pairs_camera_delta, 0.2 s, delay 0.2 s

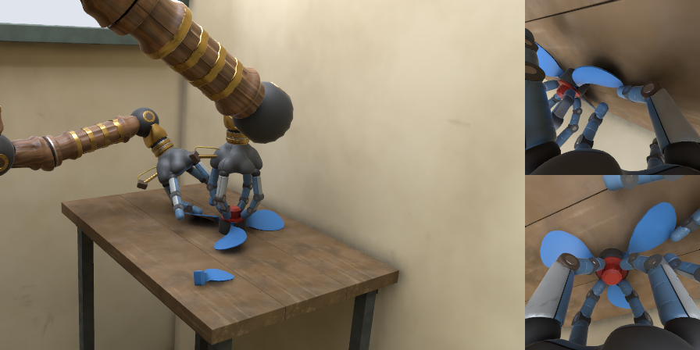R -75 90 1497, -7 96 27, 46 -21 86, 46, tips 0 -33 179, 32 0 179, 0 33 179, -32 0 179. L -162 83 1595, 58 81 5, -77 53 35, 31, tips 0 25 179, 146 0 157, 0 -25 179, -143 0 160. Base. Camera 550, 7 -96 -27

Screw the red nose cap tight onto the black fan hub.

R: position x=-1 y=+0 z=+0 rotation rx=+3.1 ry=-44.7 rz=-12.4 grip=+1 thumb thumb_x=+0 thumb_y=+0 thumb_z=+0 index index_x=+0 index_y=+0 index_z=+0 middle middle_x=+0 middle_y=+0 middle_z=+0 ring ring_x=+0 ring_y=+0 ring_z=+0 | L: rotation rx=+0.1 ry=+0.0 rz=+0.1 grip=+1 thumb thumb_x=+0 thumb_y=+0 thumb_z=+0 index index_x=+0 index_y=+0 index_z=+0 middle middle_x=+0 middle_y=+0 middle_z=+0 ring ring_x=-3 ring_y=+0 ring_z=-3 | base forward=+0 left=+0 turn_left=+0.0
